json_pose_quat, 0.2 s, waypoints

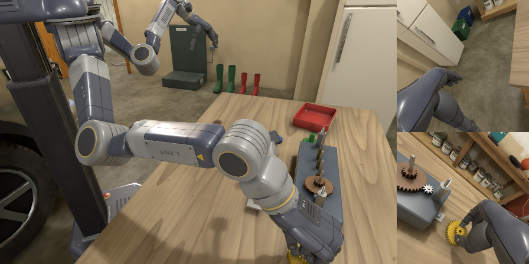R 406 -745 25, 2 -2 -100, 74 -67 2, 6, tips 15 32 125, 15 62 125, 7 45 63, -10 42 56, -22 42 51. L 542 133 186, 0 0 -100, -100 0 0, 96, tips 15 12 123, 21 -106 124, 4 -106 125, -13 -107 122, -28 -104 102. Base. Camera 174 -912 429, 25 81 -53, 95 -32 -5
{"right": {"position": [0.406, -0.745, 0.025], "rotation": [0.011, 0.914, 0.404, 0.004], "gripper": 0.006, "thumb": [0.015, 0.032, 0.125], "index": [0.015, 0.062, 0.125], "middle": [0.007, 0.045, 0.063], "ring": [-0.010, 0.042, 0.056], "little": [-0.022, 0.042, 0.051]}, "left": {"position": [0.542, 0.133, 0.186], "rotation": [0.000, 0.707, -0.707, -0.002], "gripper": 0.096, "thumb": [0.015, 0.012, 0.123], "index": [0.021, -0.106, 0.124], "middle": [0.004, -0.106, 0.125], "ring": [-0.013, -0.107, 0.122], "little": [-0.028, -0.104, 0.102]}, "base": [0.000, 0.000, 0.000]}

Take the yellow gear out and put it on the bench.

{"right": {"position": [0.406, -0.746, 0.024], "gripper": 0.000, "thumb": [0.016, 0.043, 0.122], "index": [0.017, 0.052, 0.122], "ring": [-0.011, 0.042, 0.056]}, "left": {"position": [0.542, 0.133, 0.187]}}
